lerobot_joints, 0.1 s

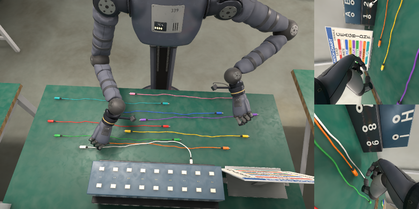R joints 2 19 -21 104 -26 -78 14, 483 -312 837, -3 -61 -79, 100 -2 -3, 2, tips 17 34 106, 18 59 108, 6 43 74, -10 40 66, -21 39 60. L joints -10 69 -35 132 -15 -74 39, 384 388 910, 19 67 -72, -96 28 0, 9, tips 18 -30 106, 18 -65 108, 6 -43 74, -10 -40 66, -22 -39 60. Torso joints 786. Base. Camera 791 -37 1760, -49 1 -87, -2 100 2
{"right_j1.pos": 2.4, "right_j2.pos": 19.2, "right_j3.pos": -21.2, "right_j4.pos": 104.5, "right_j5.pos": -26.1, "right_j6.pos": -78.1, "right_j7.pos": 13.7, "right_grip.pos": 2, "right_thumb_x.pos": 17.3, "right_thumb_y.pos": 34.1, "right_thumb_z.pos": 106.1, "right_index_x.pos": 18.2, "right_index_y.pos": 59.2, "right_index_z.pos": 107.7, "right_middle_x.pos": 6.3, "right_middle_y.pos": 43.4, "right_middle_z.pos": 74.3, "right_ring_x.pos": -9.9, "right_ring_y.pos": 40.1, "right_ring_z.pos": 66.4, "right_little_x.pos": -21.5, "right_little_y.pos": 39.3, "right_little_z.pos": 59.8, "left_j1.pos": -9.8, "left_j2.pos": 68.5, "left_j3.pos": -35.3, "left_j4.pos": 132.1, "left_j5.pos": -14.9, "left_j6.pos": -73.9, "left_j7.pos": 38.9, "left_grip.pos": 10, "left_thumb_x.pos": 17.7, "left_thumb_y.pos": -29.5, "left_thumb_z.pos": 106.4, "left_index_x.pos": 17.7, "left_index_y.pos": -64.7, "left_index_z.pos": 107.9, "left_middle_x.pos": 6.5, "left_middle_y.pos": -43.4, "left_middle_z.pos": 73.7, "left_ring_x.pos": -9.6, "left_ring_y.pos": -40.3, "left_ring_z.pos": 66.1, "left_little_x.pos": -21.6, "left_little_y.pos": -38.8, "left_little_z.pos": 59.6, "t1.pos": 785.9, "forward.pos": 0.0, "left.pos": 0.0, "turn_left.pos": 0.0}

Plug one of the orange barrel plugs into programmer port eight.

{"right_j1.pos": 1.6, "right_j2.pos": 19.2, "right_j3.pos": -20.0, "right_j4.pos": 101.2, "right_j5.pos": -23.7, "right_j6.pos": -73.9, "right_j7.pos": 15.3, "right_grip.pos": 0, "right_thumb_x.pos": 17.3, "right_thumb_y.pos": 35.1, "right_thumb_z.pos": 106.1, "right_index_x.pos": 18.2, "right_index_y.pos": 58.2, "right_index_z.pos": 107.7, "right_middle_x.pos": 5.3, "right_middle_y.pos": 43.4, "right_middle_z.pos": 74.3, "right_ring_x.pos": -9.9, "right_ring_y.pos": 40.1, "right_ring_z.pos": 65.9, "right_little_x.pos": -21.2, "right_little_y.pos": 38.8, "right_little_z.pos": 59.6, "left_j1.pos": -9.8, "left_j2.pos": 68.6, "left_j3.pos": -35.3, "left_j4.pos": 132.1, "left_j5.pos": -14.9, "left_j6.pos": -73.8, "left_j7.pos": 39.0, "left_grip.pos": 10, "left_thumb_x.pos": 17.6, "left_thumb_y.pos": -29.4, "left_thumb_z.pos": 106.4, "left_index_x.pos": 17.7, "left_index_y.pos": -64.6, "left_index_z.pos": 107.9, "left_middle_x.pos": 6.5, "left_middle_y.pos": -43.6, "left_middle_z.pos": 73.2, "left_ring_x.pos": -9.6, "left_ring_y.pos": -40.4, "left_ring_z.pos": 66.0, "left_little_x.pos": -21.5, "left_little_y.pos": -38.8, "left_little_z.pos": 59.7, "t1.pos": 785.9, "forward.pos": -0.1, "left.pos": 0.0, "turn_left.pos": 0.0}
